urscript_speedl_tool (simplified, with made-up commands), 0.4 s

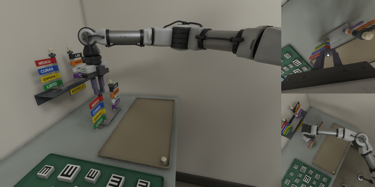R -196 212 569, 1 100 1, 52 -1 85, 25. Camera 381, -2 38 92, 100 5 0

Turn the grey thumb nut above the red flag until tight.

speedl(in_tool([0.000, 0.000, 0.000, -0.02, -0.03, 2.22]), a=5)
rq_move(255)
